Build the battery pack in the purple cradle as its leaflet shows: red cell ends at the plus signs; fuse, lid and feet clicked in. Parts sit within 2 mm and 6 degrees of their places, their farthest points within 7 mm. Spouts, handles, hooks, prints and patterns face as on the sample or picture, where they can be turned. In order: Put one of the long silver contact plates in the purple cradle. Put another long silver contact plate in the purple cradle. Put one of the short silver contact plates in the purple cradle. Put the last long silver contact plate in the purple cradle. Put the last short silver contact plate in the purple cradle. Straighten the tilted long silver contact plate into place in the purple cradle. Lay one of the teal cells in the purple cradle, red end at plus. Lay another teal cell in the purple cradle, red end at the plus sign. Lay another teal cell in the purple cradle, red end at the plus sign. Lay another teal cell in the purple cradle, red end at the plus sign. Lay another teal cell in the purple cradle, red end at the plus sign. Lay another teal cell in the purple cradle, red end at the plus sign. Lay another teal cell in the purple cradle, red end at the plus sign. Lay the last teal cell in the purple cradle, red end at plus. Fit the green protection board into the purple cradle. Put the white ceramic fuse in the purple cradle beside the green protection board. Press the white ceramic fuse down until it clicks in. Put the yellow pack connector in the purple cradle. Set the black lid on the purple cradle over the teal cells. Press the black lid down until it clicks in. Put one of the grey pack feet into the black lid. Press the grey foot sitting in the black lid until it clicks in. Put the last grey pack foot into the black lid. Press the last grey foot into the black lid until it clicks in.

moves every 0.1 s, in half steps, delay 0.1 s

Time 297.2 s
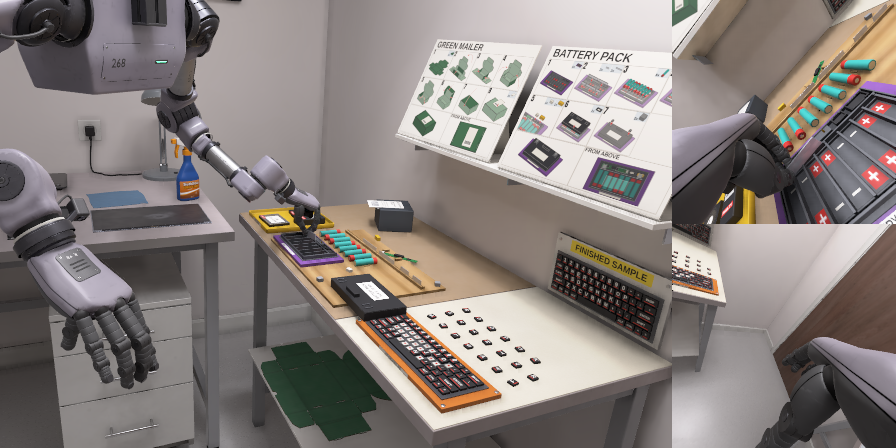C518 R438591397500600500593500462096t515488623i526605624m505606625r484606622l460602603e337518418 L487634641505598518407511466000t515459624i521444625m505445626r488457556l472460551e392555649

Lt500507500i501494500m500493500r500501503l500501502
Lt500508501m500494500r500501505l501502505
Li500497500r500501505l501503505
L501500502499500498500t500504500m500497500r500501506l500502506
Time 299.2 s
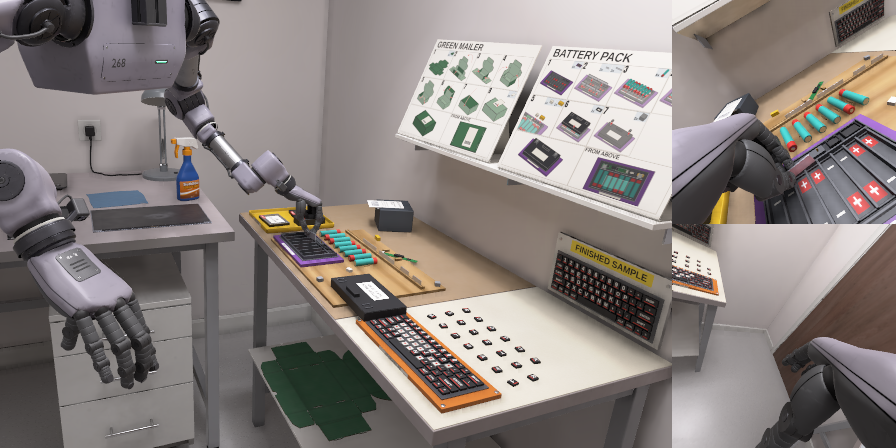C518 R438591397500600500593500462096t515488623i526605624m505606625r484606622l460602603e337518418 L490632636512599489407507464000t515462624i521447626m505447626r489460566l473463559e395547659

L500496500t500499499i500502499m500501499
Lt501490496i499506497m500505497r500500498l500500499
Lt502480491i499511495m500509494r500500497l500500497
Lt503475489i499513495m500511494
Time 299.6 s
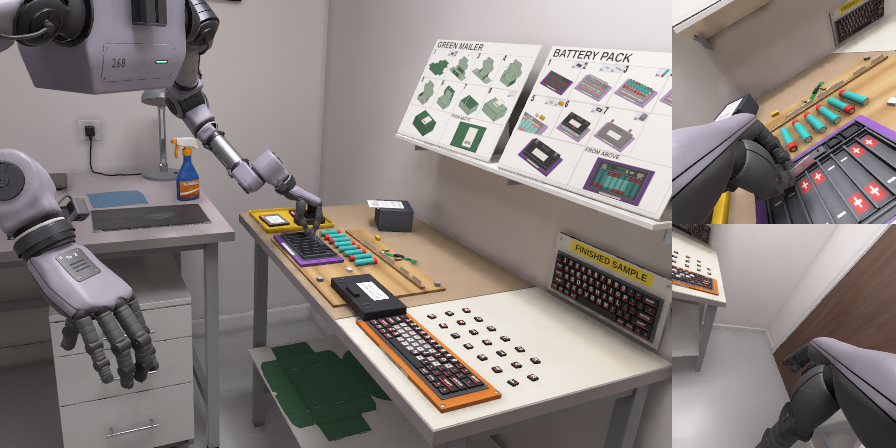C518 R438591397500600500593500462096t515488623i526605624m505606625r484606622l460602603e337518418 L490632636512599489407507464000t515460624i521448625m505449625r489460564l473462558e395546659

Lt503477490i499512495r500500497
Lr500500497l500500498
L500498500500500497500l500500498
L501498502502498496500r500500497l500500498
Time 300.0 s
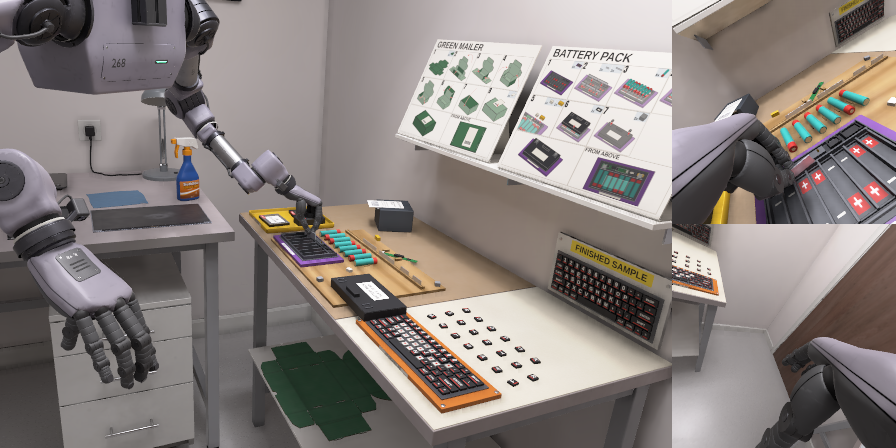C518 R438591397500600500593500462096t515488623i526605624m505606625r484606622l460602603e337518418 L490632636513599489407508464000t515460624i521449625m505449625r489460561l473462555e395546659

L503502500506498498500l500499498
L503504497508498501500
L500506497509500505500r500499497l500499498
L500508497511500507500
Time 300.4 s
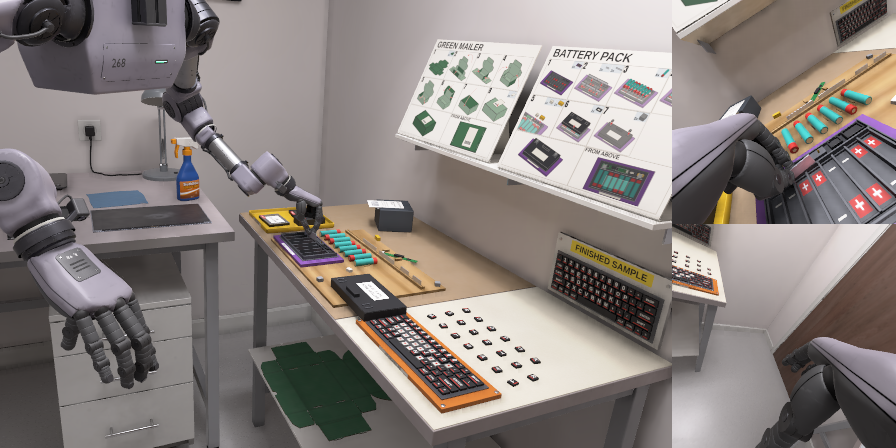C518 R438591397500600500593500462096t515488623i526605624m505606625r484606622l460602603e337518418 L490632636512599495408510463000t515460623i521448625m505449625r488459558l473462553e394549656

L502506499508500504500
L500504500504500502500i499512494r500499499l500499499
hold
hold
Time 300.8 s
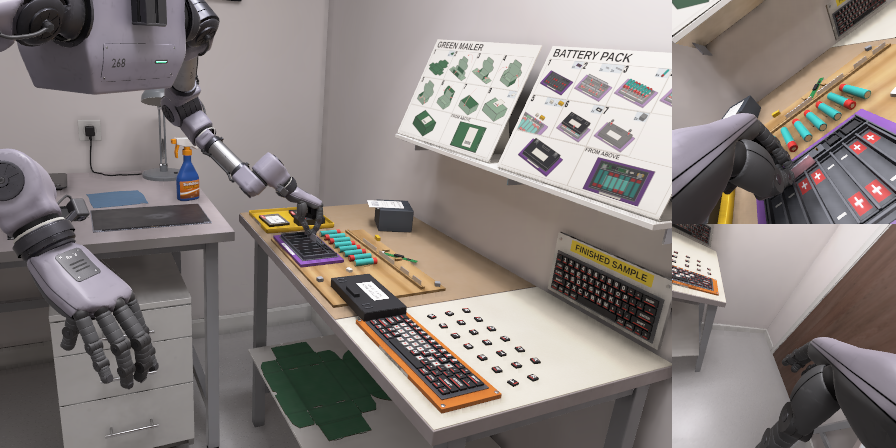C518 R438591397500600500593500462096t515488623i526605624m505606625r484606622l460602603e337518418 L491633636511599498407509464000t515460623i521448625m505449625r488458556l472461552e394551654

L498506501503500503500
L500510500507500505500
L499514498507500505500
L499516498504500505500
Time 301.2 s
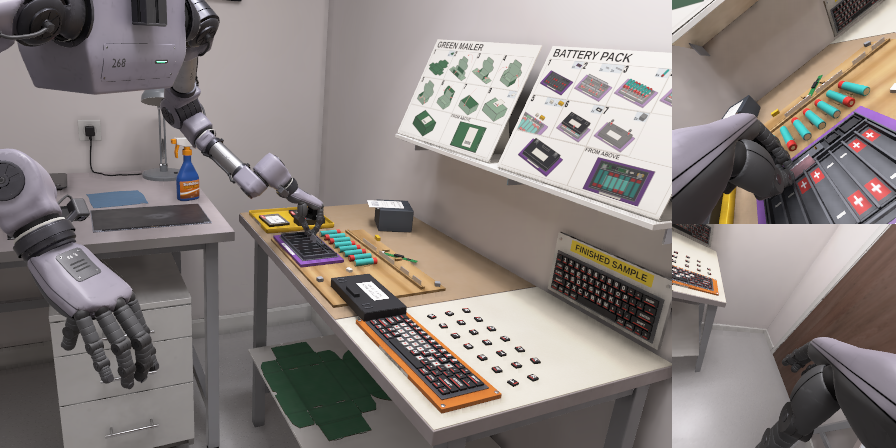C518 R438591397500600500593500462096t515488623i526605624m505606625r484606622l460602603e337518418 L491634636508600502407508464000t515459623i521448625m505449624r488458556l472460551e394553652

L497514500503500503500
L497512500
L498510501
L498506501
L498504501
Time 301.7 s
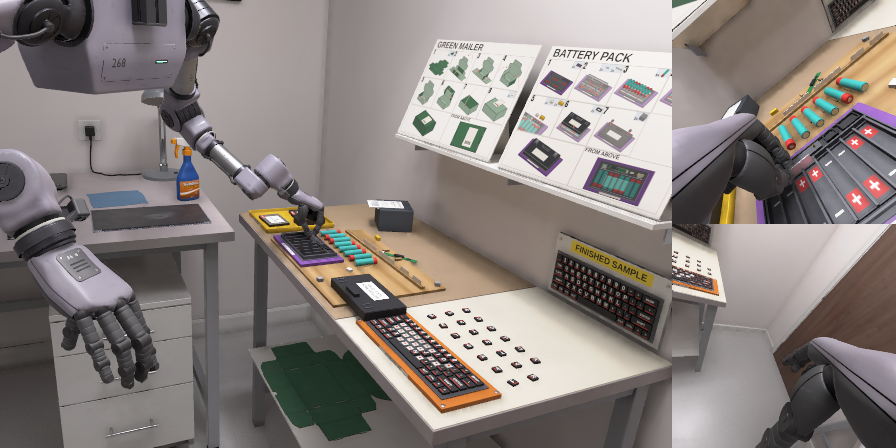C518 R438591397500600500593500462096t515488623i526605624m505606625r484606622l460602603e337518418 L491634636507600503407508465000t515459623i521448625m505449625r488458556l472460551e394554651

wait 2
Lt502489496i499507498m500505498
L498502501t500499500i500501500m500501500
L498500501t500501500i500499500m500499500
L498498501
L498492501t500500499i500499499m500499499
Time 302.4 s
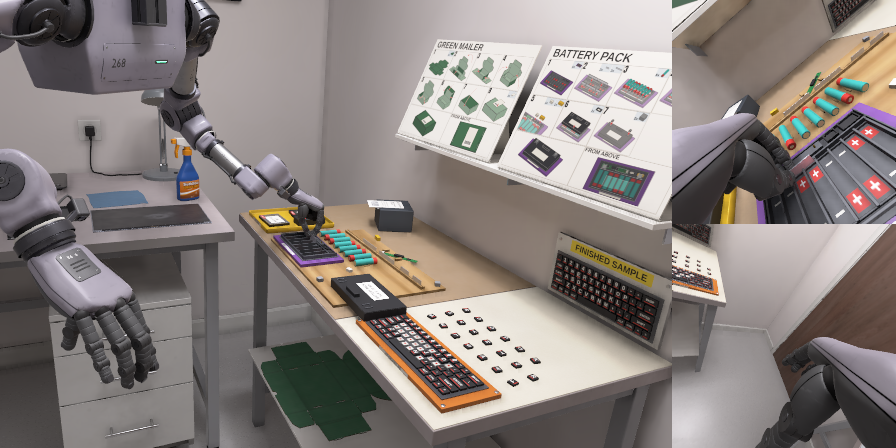C518 R438591397500600500593500462096t515488623i526605624m505606625r484606622l460602603e337518418 L491634636507600503407508464000t515461624i521446625m505447625r488458556l472460551e394554651

L500486500t500501499i500499499m500499499
L500488500t500505500i501495500m500495500
Lt500506501i501493501m500492501r500501505l500501504
Ll501502505
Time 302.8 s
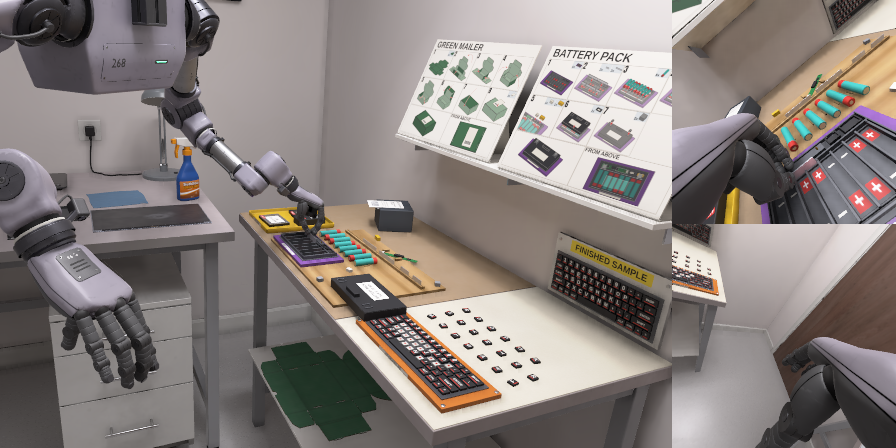C518 R438591397500600500593500462096t515488623i526605624m505606625r484606622l460602603e337518418 L490632636507600503407508464007t515465623i521442625m505443625r488458557l472461552e394552653

Lr500500506l501502506
L503496500r500501505l500501504
L516484500r500501505l500500503
L535472502500498500500
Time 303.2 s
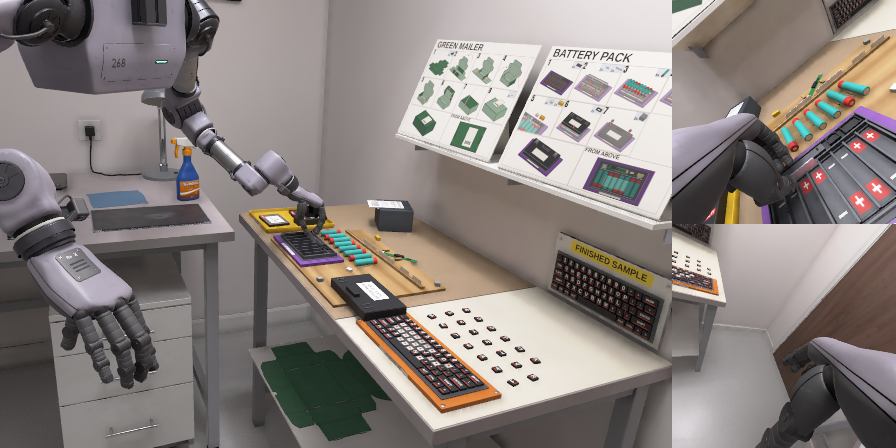C518 R437591397500600500593500462096t515488623i526605624m505606625r484606622l460602603e337518418 L491630636507600503407508464013t515467624i522439626m505439625r489460564l473463558e395552654

L568476503500496500500
L588490502
L574498501500498500500
L540500501500498500500
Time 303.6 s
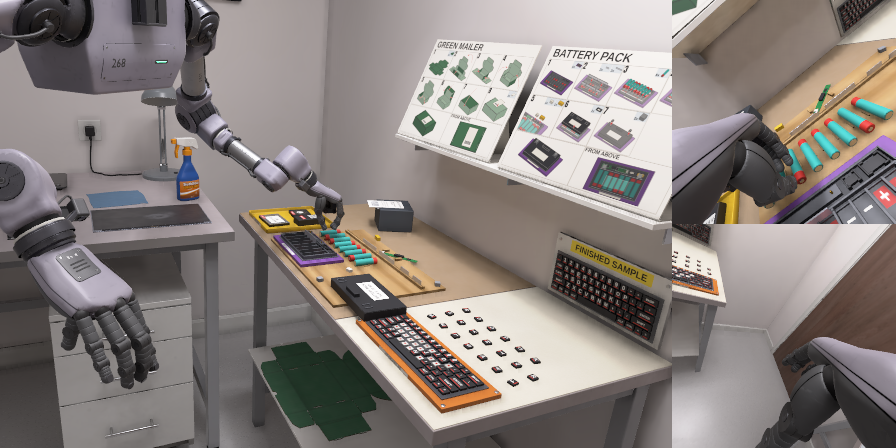C518 R438591396500600500593500462096t515488623i526605624m505606625r484606622l460602603e337518418 L507627636507600502408507462013t515467624i522439626m505439625r489460566l473462559e406556652

L515500503
hold
hold
hold
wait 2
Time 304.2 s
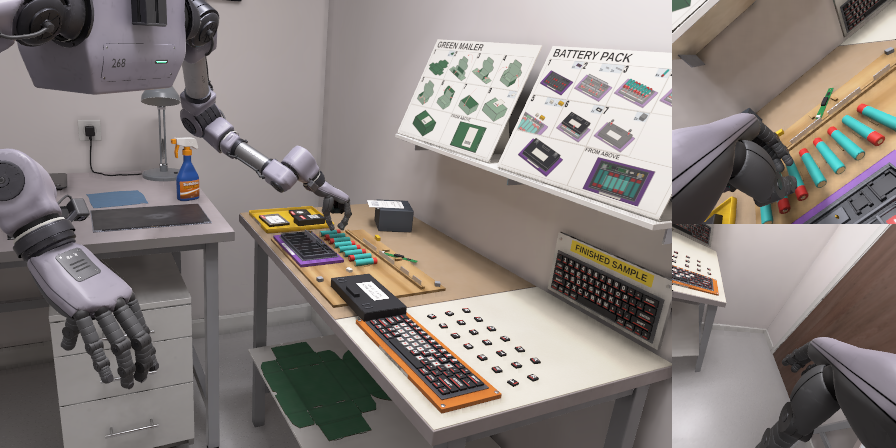C518 R438591397500600500593500462096t515488623i526605624m505606625r484606622l460602603e337518418 L509627637507600503408507462013t515467624i522439626m505439625r489460566l473462559e408557652

L527504501500498500500
L557508502
L585512502500496500500
L592514504
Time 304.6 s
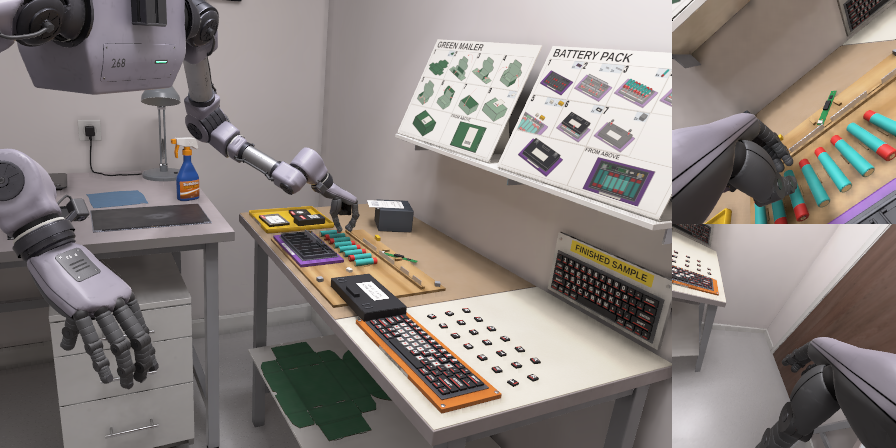C518 R438591397500600500593500462096t515488623i526605624m505606625r484606622l460602603e337518418 L519629637507600503408507460013t515467624i522439626m505439625r489460566l473462559e416562646

L578520503500496500500
L554522502
L524516501
hold
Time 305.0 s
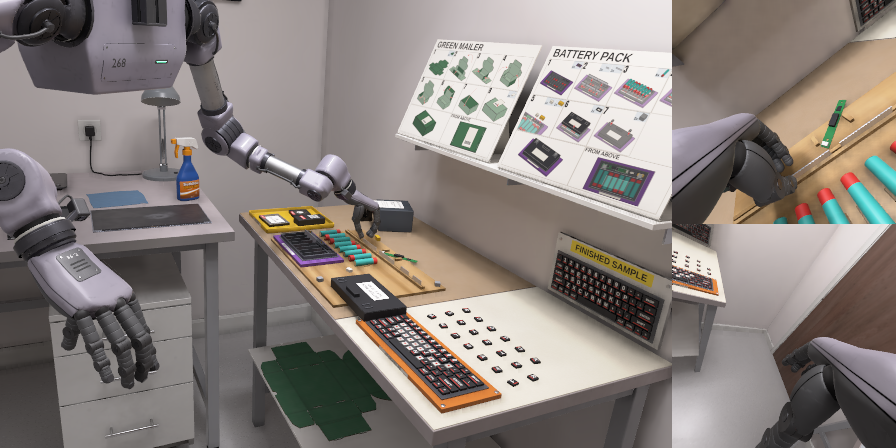C518 R438591397500600500593500462096t515488623i526605624m505606625r484606622l460602603e337518418 L531633637506600503409507459013t515467624i522439626m505439625r489460566l473462559e427567638

hold
hold
L502510499
L503518497
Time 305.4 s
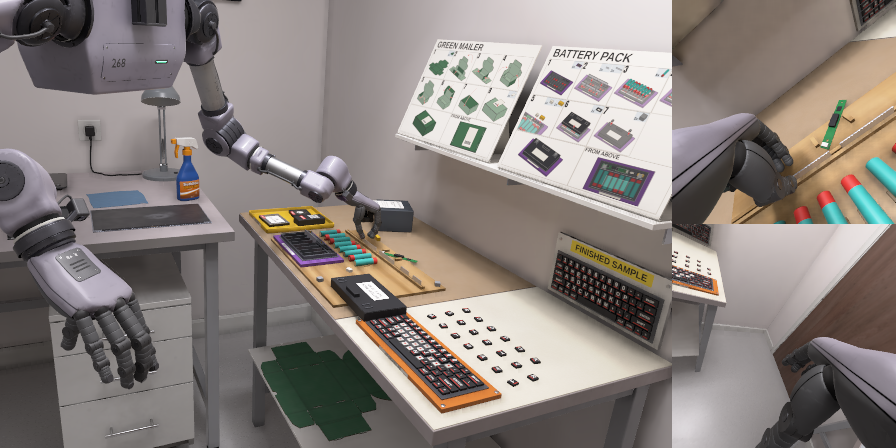C518 R438591397500600500593500462096t515488623i526605624m505606625r484606622l460602603e337518418 L531634638506600503409507459013t515467624i522439626m505439625r489460566l473462559e427567637

L503520497
L502518499
hold
L500504500
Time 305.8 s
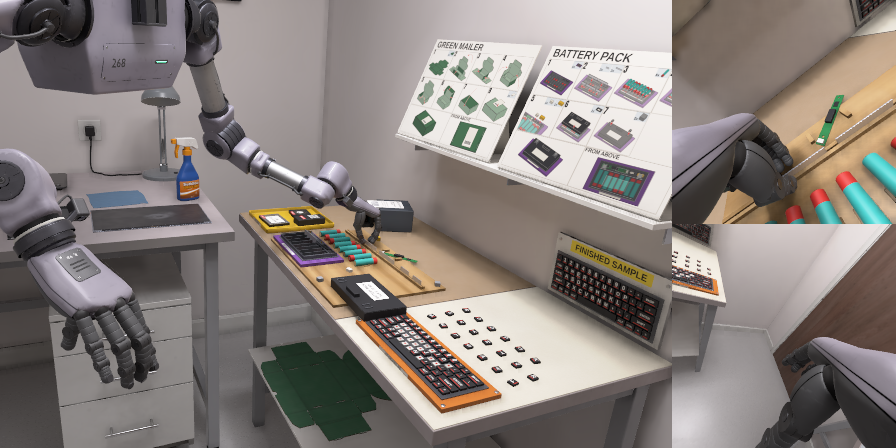C518 R438591397500600500593500462096t515488623i526605624m505606625r484606622l460602603e337518418 L532637637506600503409507459013t515467624i522439626m505439625r489460566l473462559e428569635

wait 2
Lt500499500i500503500m500502500
Lt500496500i499506500m500505500
Lm500505500
Lt500496501i499507500m500506500
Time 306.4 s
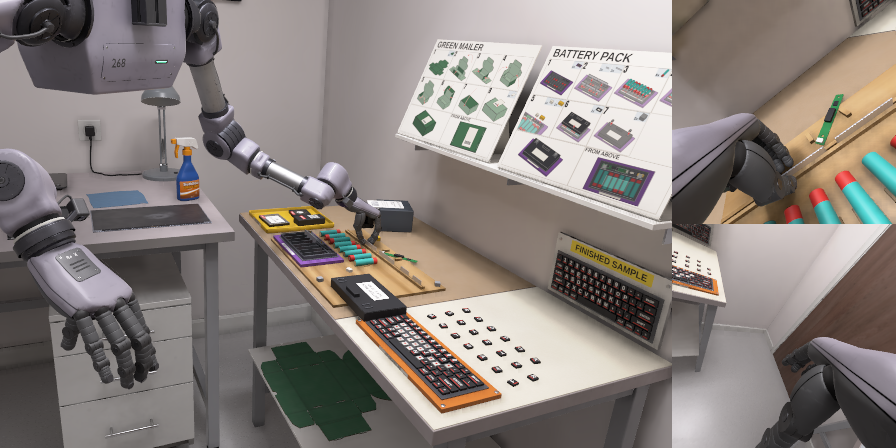C518 R438591397500600500593500462096t515488623i526605624m505606625r484606622l460602603e337518418 L532637637507600503409507459008t515465624i521443626m505442626r489460566l473462559e428569635

Lt500496500i499506499m500506499
Lt500496500m500505500
Lt500494500
Lt501490496i500505498m500504497r500500499
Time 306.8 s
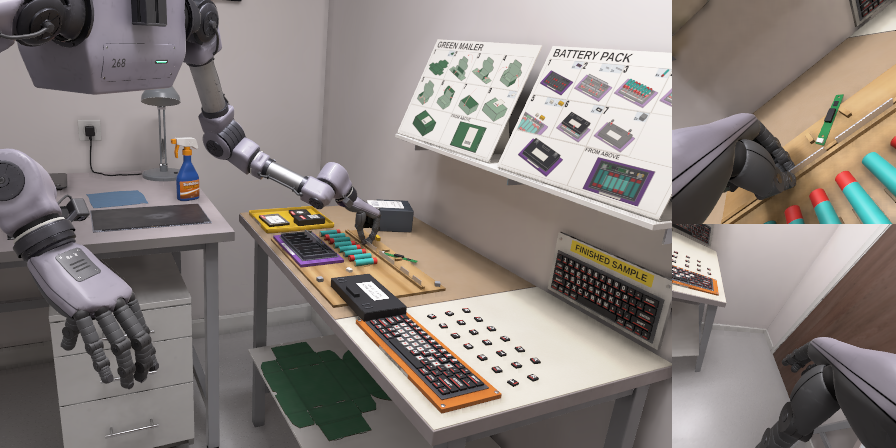C518 R438591397500600500593500462096t515488623i526605624m505606625r484606622l460602603e337518418 L532637637507600503409507459000t515462625i521448625m505447626r489460566l473462559e428569635

L499500498t503480492i499511496m500508495r500500497l500500498
L500494500t504473487i499515494m500513492
L499482498t504475488i499516493r500500497l500500497
L493464498i499516493r500500497
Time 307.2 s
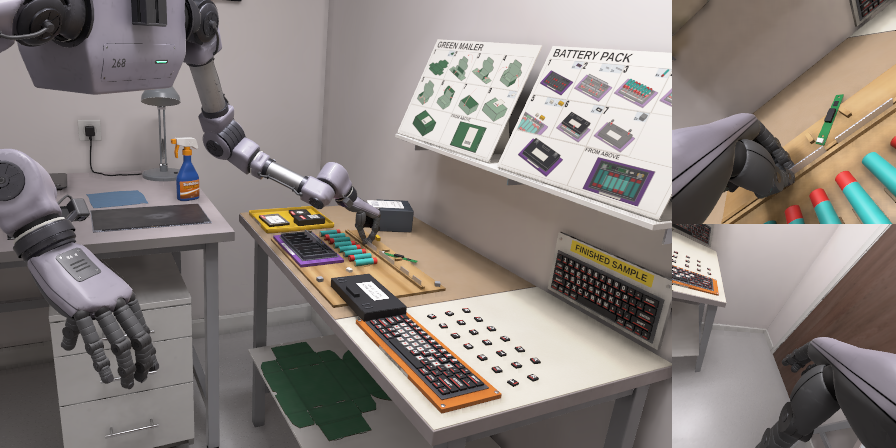C518 R438591397500600500593500462096t515488623i526605624m505606625r484606622l460602603e337518418 L532636637507600503409507459000t515459624i521449626m505448625r489460563l473462557e427568636

L482454494499500498500l500500498
L458458483495502497500r500500497l500500498
L430470469489504493500
L408486462488504492500r500499497l500499498
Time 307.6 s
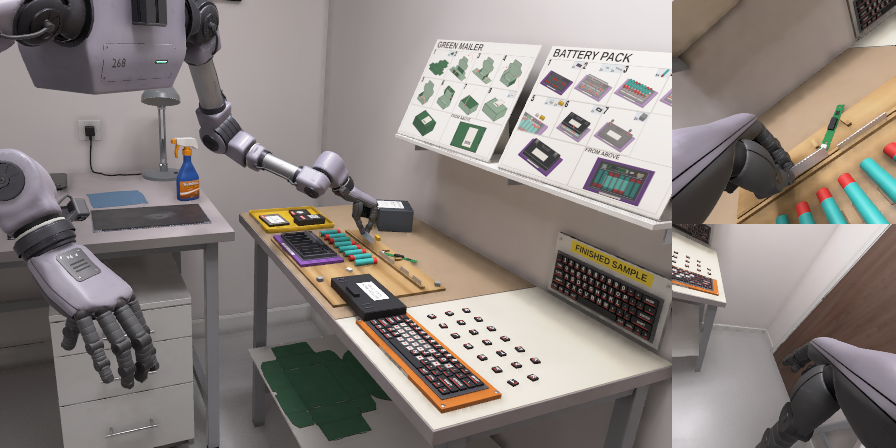C518 R438591397500600500593500462096t515488623i526605624m505606625r484606622l460602603e337518418 L526628634509600500409508459000t515459624i521449626m505449625r489460560l473462555e418564644

L400496458487504490500
L402502457487506490500r500499498l500499498
L406506459485506492500
L423516467488504495500r500499499l500499498
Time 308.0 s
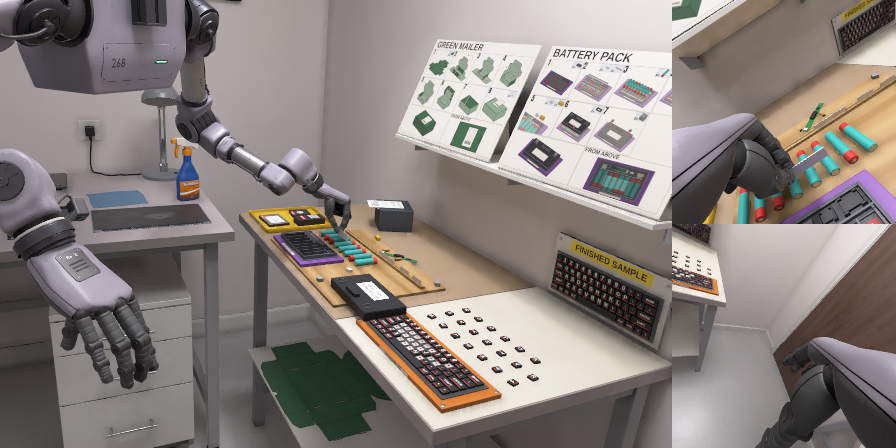C518 R438591397500600500593500462096t515488623i526605624m505606625r484606622l460602603e337518418 L505626625516598491408511462000t515459624i521449626m505449625r488459557l473461553e399559647

L451522478492504496500
L477518488
hold
hold
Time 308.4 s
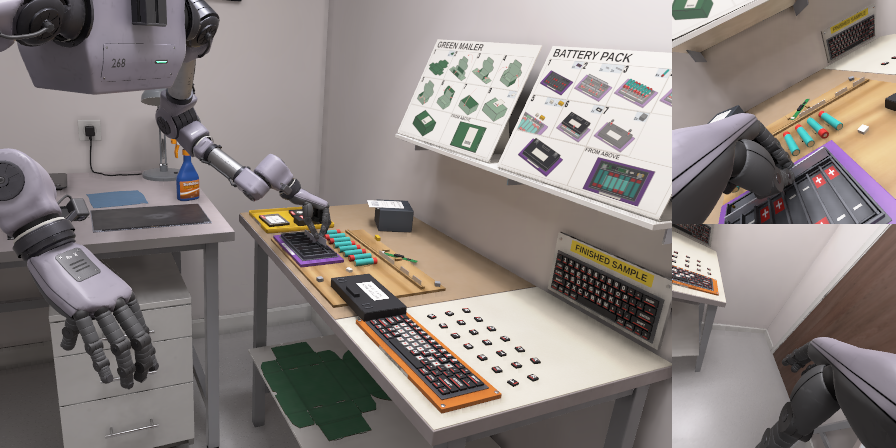C518 R438591397500600500593500462096t515488623i526605624m505606625r484606622l460602603e337518418 L496630621518597486408512463000t515459624i521449626m505449625r488458556l472461551e392559645

hold
L502506499500488497500
L503512497501478494500
L503512497501484494500
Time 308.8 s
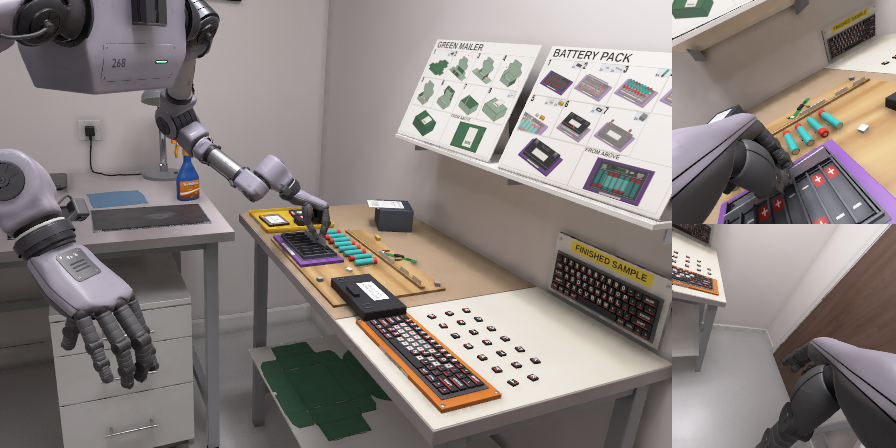C518 R438591397500600500593500462096t515488623i526605624m505606625r484606622l460602603e337518418 L496631621520597487410513458000t515459624i521449626m505449625r488458556l472461551e392561641

L504506505
L502502509
L499502506503498500500
L498506501508498504500
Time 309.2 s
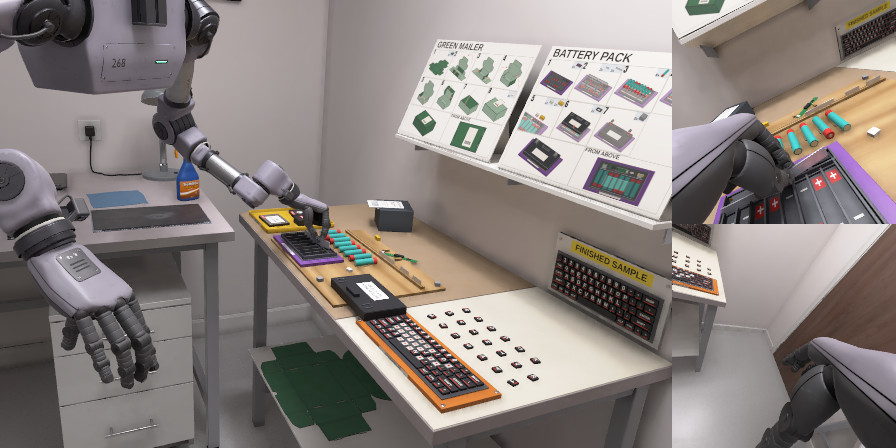C518 R438591397500600500593500462096t515488623i526605624m505606625r484606622l460602603e337518418 L497632622522597488412515454000t515459624i521449626m505449625r488458556l472461551e392562640

L500508500512498505500
L502508499515498508500
L503508497516500510500
L502508496516500510500
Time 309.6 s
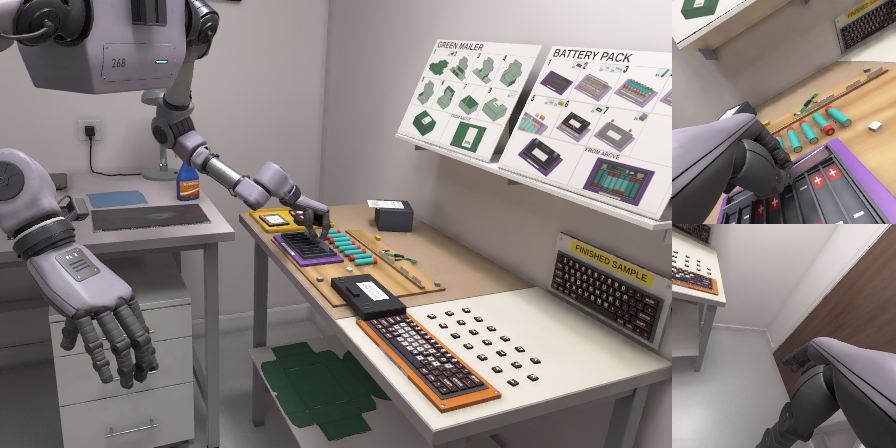C518 R438591396500600500593500462096t515488623i526605624m505606625r484606622l460602603e337518418 L497633621518598497412515454000t515460624i521449625m505449625r488458556l472461551e393566634

L500508497513500510500
L500510497509500508500
L499514498506500508500
L499512498
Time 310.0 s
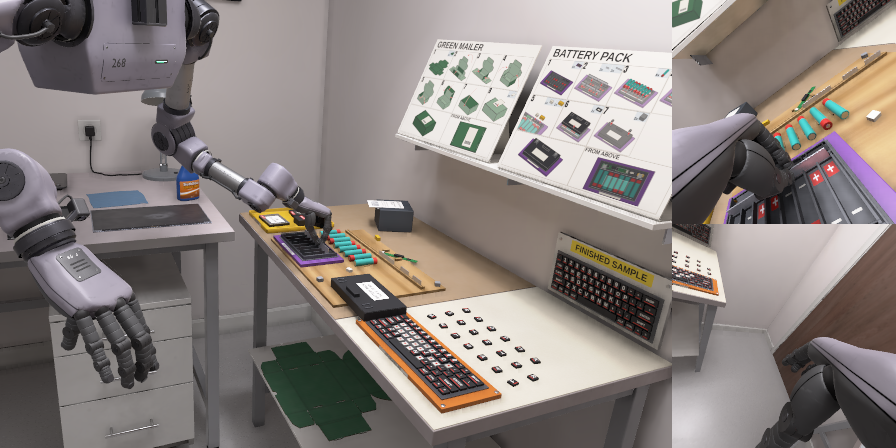C518 R438591397500600500593500462096t515488623i526605624m505606625r484606622l460602603e337518418 L498634621512599505411514456000t514460624i521450625m505449625r488458556l472461551e394568630

L498508501
hold
hold
hold
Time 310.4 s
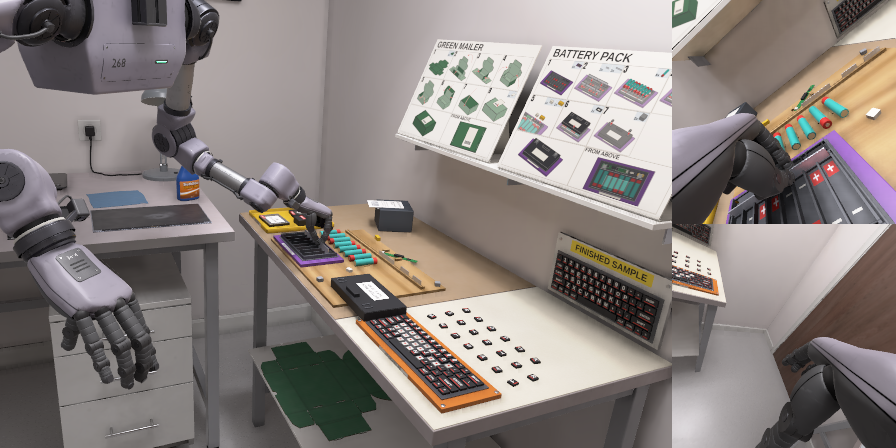C518 R438591397500600500593500462096t515488623i526605624m505606625r484606622l460602603e337518418 L498634621511599506411513456000t514460624i521450625m505449625r488458556l472461551e394568630

Lt502486495i499507497m500506497
Lt500501500i500501500m500501500
Li500499500m500499500
Lt500501500i500499500
Lt500501500i500499500m500499500
L497508500t500501500i500498500m500499500
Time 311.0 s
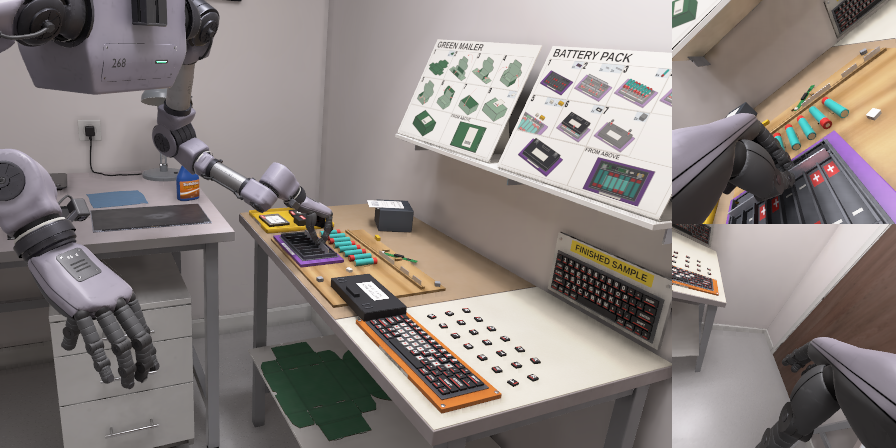C518 R438591397500600500593500462096t515488623i526605624m505606625r484606622l460602603e337518418 L498634621511599506411513456000t514462624i521449625m505447625r488458556l472461551e395568630

Lt500505500i501494500m500494500
Lt501509500i501488499m500490499r500501504l500501504
Lt501510501i501487499m500489500r500501505l501502505
Lt501511501i501488499m500490500r500501505l500502506
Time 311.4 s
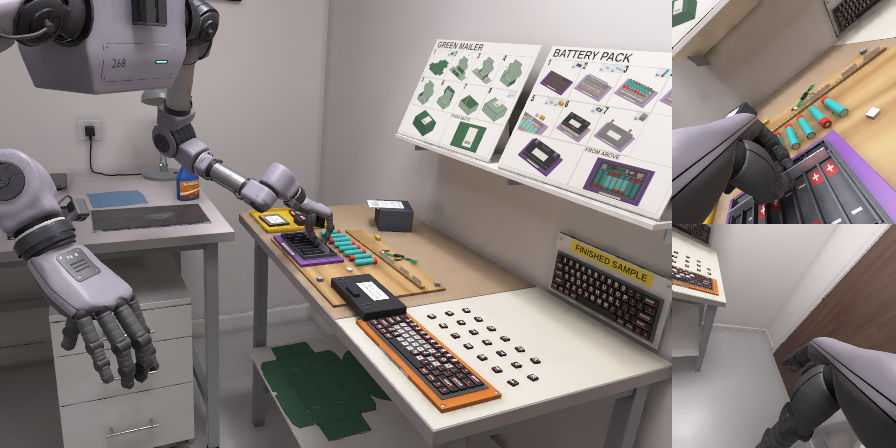C518 R438591397500600500593500462096t515488623i526605624m505606625r484606622l460602603e337518418 L498634621511599506411513456009t515464622i522439624m505439624r488459560l473462554e395569630

Lt501511502i500497501m500496501r500501505l500501505
Lt500512502i500502501m500502500r500501505
L496498498t500511503i500504501m500504501
L496484498t499511503
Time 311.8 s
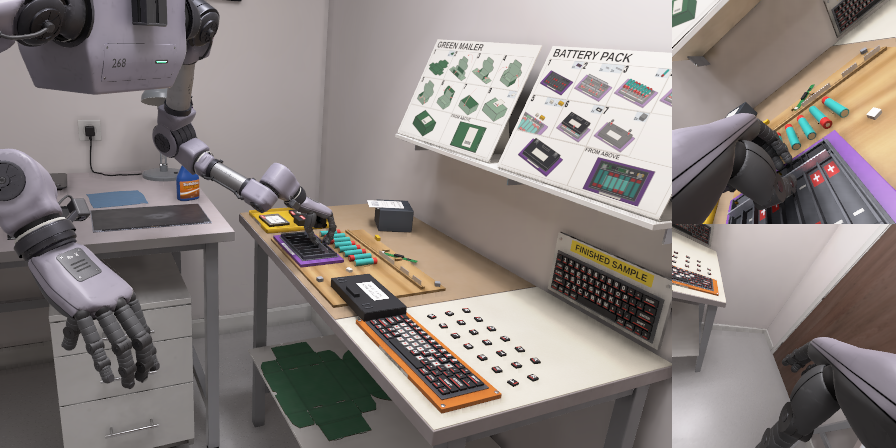C518 R438591397500600500593500462096t515488623i526605624m505606625r484606622l460602603e337518418 L498634621511599506411512456018t516470623i522437625m505437625r489460565l473463559e395568630

L497482500t499508502
L501488502t499498500
Lt500492499
Lt500491499
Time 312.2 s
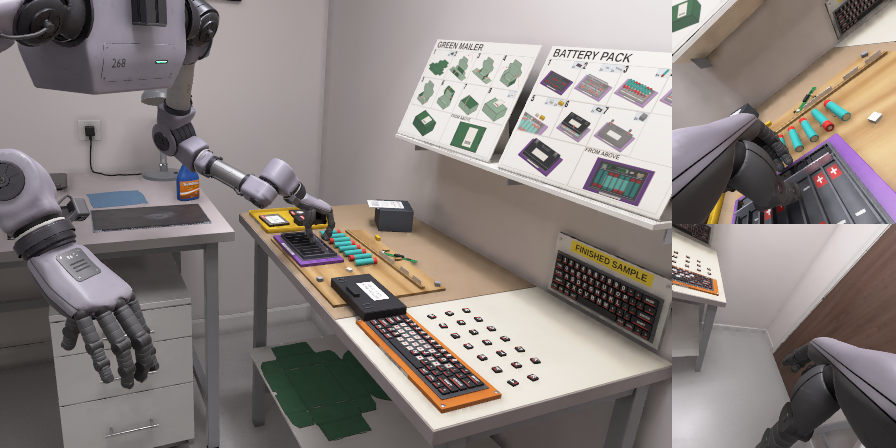C518 R438591397500600500593500462096t515488623i526605624m505606625r484606622l460602603e337518418 L497631621511599506411512455020t515474625i522438625m505439626r489460566l473463559e394568631

hold
L511494494
L527486483
L553484469498502501500
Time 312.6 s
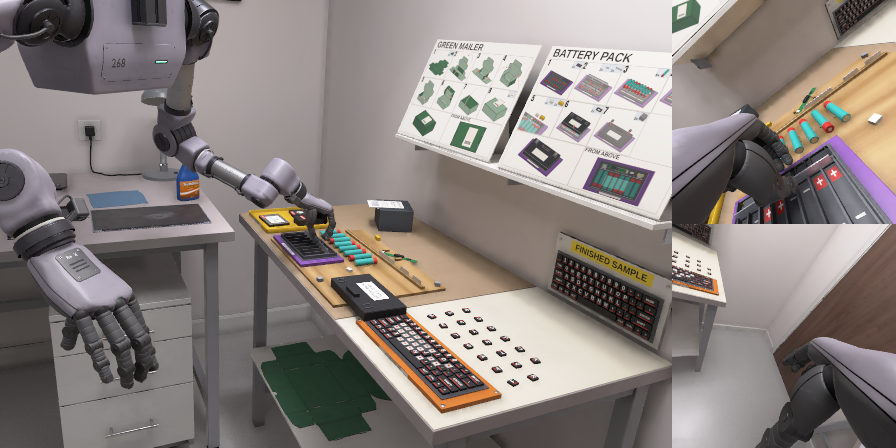C518 R438591397500600500593500462096t515488623i526605624m505606625r484606622l460602603e337518418 L500630619511599506411512456015t515468624i522438625m505439626r489460566l473463559e396569630

L575490456
L590496449498502501500
L593498446498502501500
L591500447500502503500
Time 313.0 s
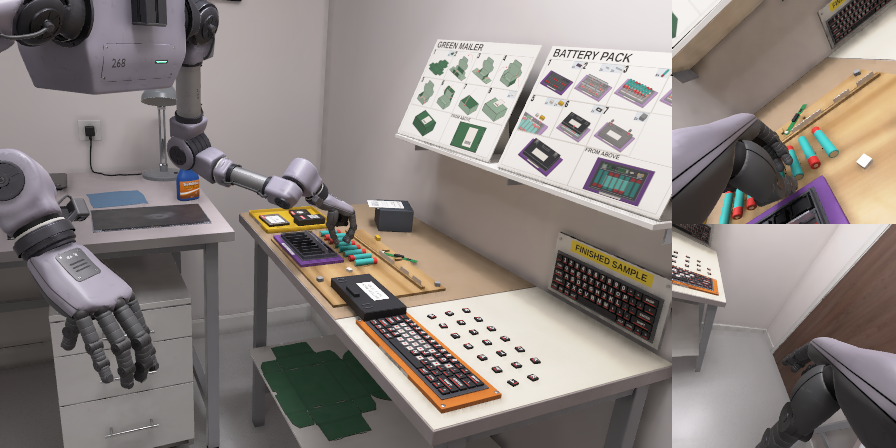C518 R438591396500600500593500462096t515488623i526605624m505606625r484606622l460602603e337518418 L517629609509599505410511457014t515468624i522438625m505439626r489460566l473463559e411576618

L591500447
L591498447498502501500
L590498449498502501500
L593500449498502501500
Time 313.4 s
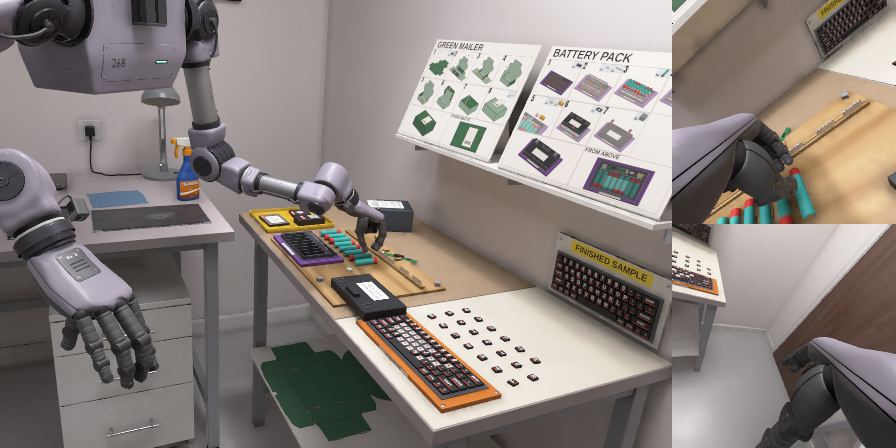C518 R438591397500600500593500462096t515488623i526605624m505606625r484606622l460602603e337518418 L536629598508600504410509458014t515468624i522438625m505439626r489460566l473463559e431578604

L591502447
L574510457498500501500
L550524469
L526526484
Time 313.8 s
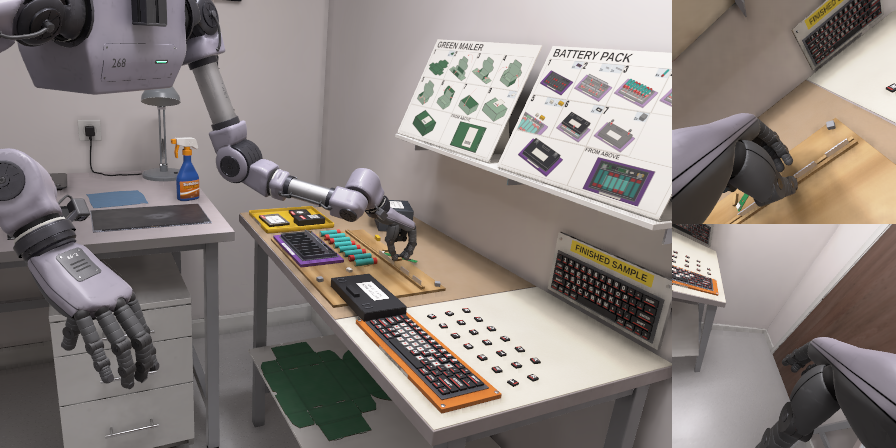C518 R438591397500600500593500462096t515488623i526605624m505606625r484606622l460602603e337518418 L552631589506600503409507458014t515468624i522438625m505439626r489460566l473463559e447573593

L509514495
hold
L498502501500502500500
hold
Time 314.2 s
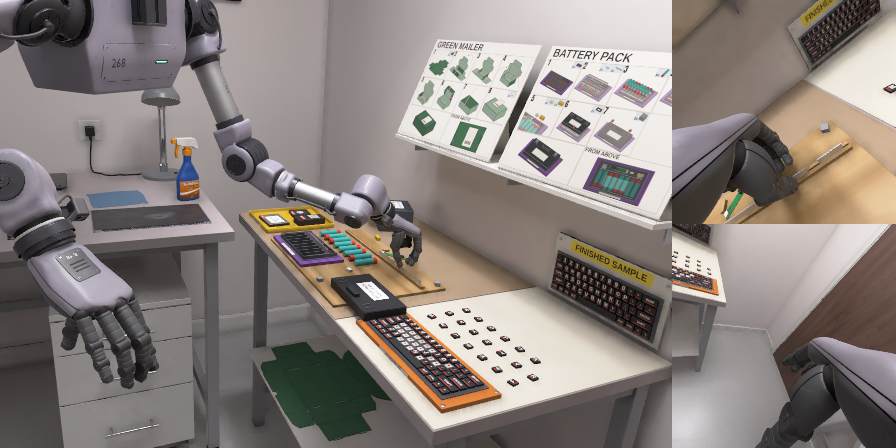C518 R438591397500600500593500462096t515488623i526605624m505606625r484606622l460602603e337518418 L553633588506600503409507459014t515468624i522438625m505439626r489460566l473463559e449573592

L500500500
L503504500
L503512500
L503518500
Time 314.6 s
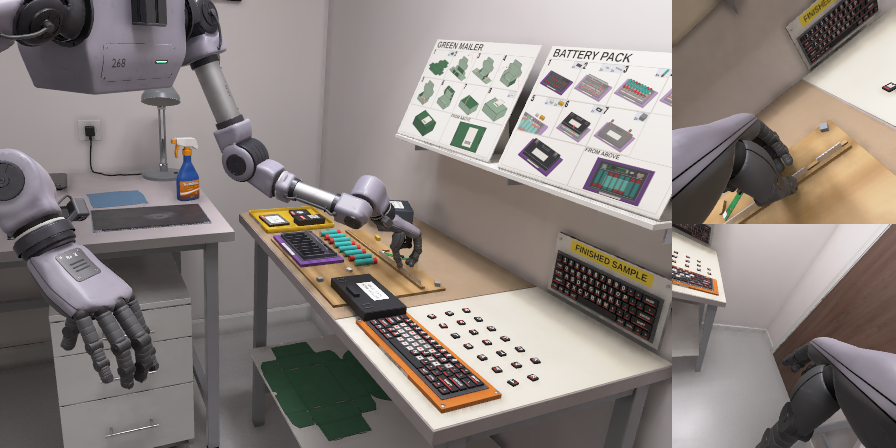C518 R438591397500600500593500462096t515488623i526605624m505606625r484606622l460602603e337518418 L554634588506600503409507459014t515468624i522438625m505439626r489460566l473463559e449573592

L500520500
L500516500
hold
hold
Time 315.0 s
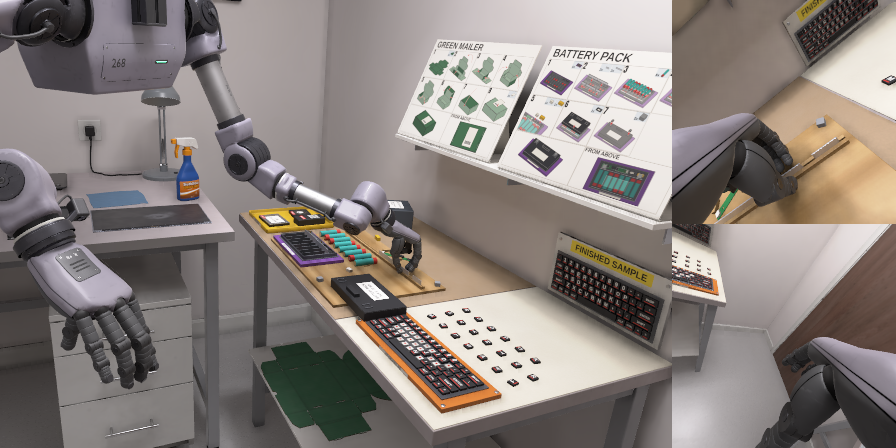C518 R438591397500600500593500462096t515488623i526605624m505606625r484606622l460602603e337518418 L554637588506600503409507459014t515468624i522438625m505439626r489460566l473463559e450572591

hold
Lt500497500i500503500m500504500
Lt500496500i500504500m500505500
Lt500496500i500504500m500506500
Lt500495500i500505500m500506500
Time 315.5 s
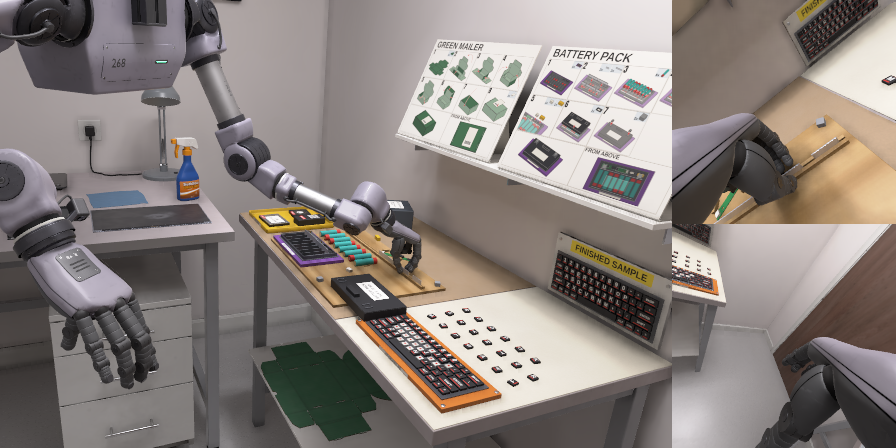C518 R438591397500600500593500462096t515488623i526605624m505606625r484606622l460602603e337518418 L554637588506600503409507459008t515465624i521441625m505443626r489460566l473463559e450572591

Lt500495500i500504500m500506500
Lt500495500i500505500
Lt500495500i500505500m500501499
Lt501493497i500503499m500505497r500500499
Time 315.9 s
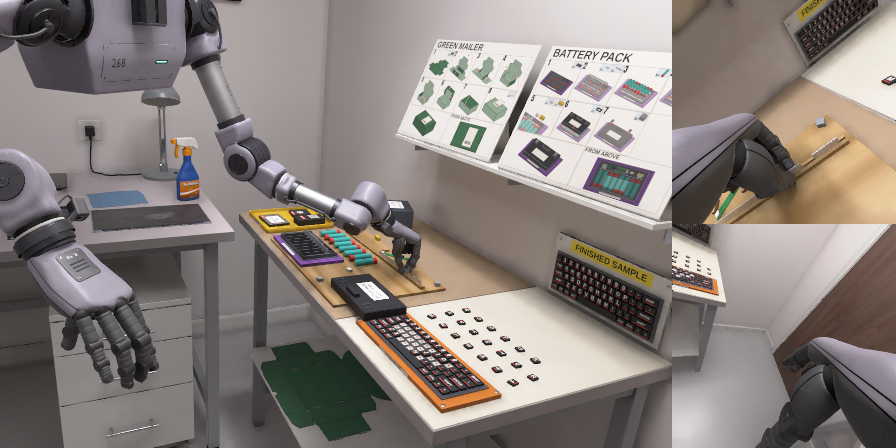C518 R438591397500600500593500462096t515488623i526605624m505606625r484606622l460602603e337518418 L554637588506600503409507459000t515461625i521446625m505447626r489460566l473463559e450572591

Lt502485494i500505497m500509495r500500497l500500498
Lt503479490i499508495m500512493
Lt502481492r500500497l500500497
Lt502480492i499509497m500513494r500500497
